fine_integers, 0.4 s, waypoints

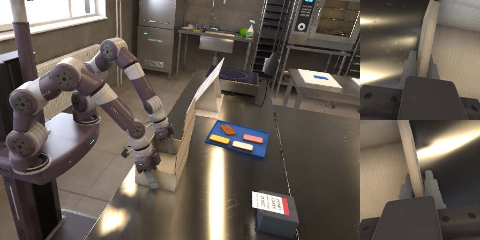R 511 -110 22, 40 -7 -91, -2 -100 6, 20. L 511 121 25, 44 1 -90, 1 -100 0, 14. Base. Camera 725 -862 691, -17 87 -46, 97 24 9
51104,-11008,2164,30094,-115,6362,1960,51145,12115,2546,-30527,-165,-7098,1411,0,0,0

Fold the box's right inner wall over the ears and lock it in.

51269,-10766,7802,29924,-118,6772,3353,51254,12614,7037,-30533,-135,-7091,3432,22,76,2
